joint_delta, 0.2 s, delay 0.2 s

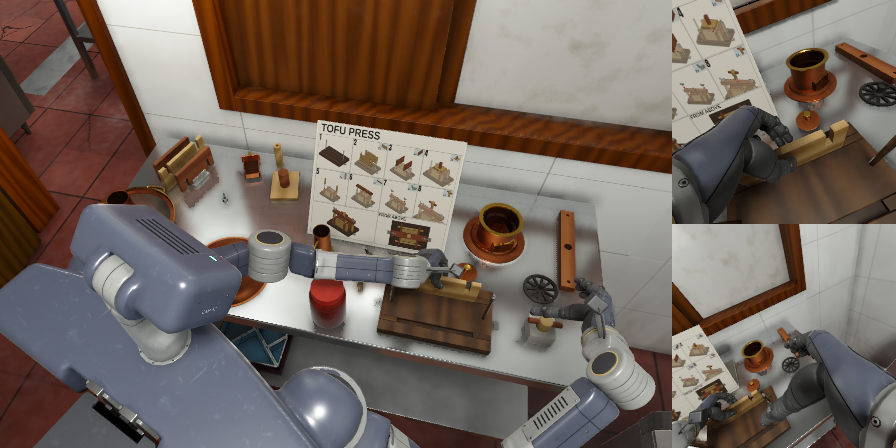R joints 75 63 -40 78 81 -78 28, 538 -456 353, 35 68 -64, 89 -45 0, 96, tips 15 -12 123, 21 106 124, 4 106 125, -13 107 122, -28 104 102. L joints -28 68 -73 30 25 -55 98, 623 -214 92, 13 -35 -93, -95 -30 -2, 21, tips 15 -29 125, 24 -65 126, 7 -65 126, -10 -40 65, -22 -39 59. Torso joints 710. Base. Camera -71 -349 1179, 51 34 -79, 53 -85 -2

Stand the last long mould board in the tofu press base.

L515514509535503467489501t500500500i500500500m500500500r500501500l500500501 B500500500
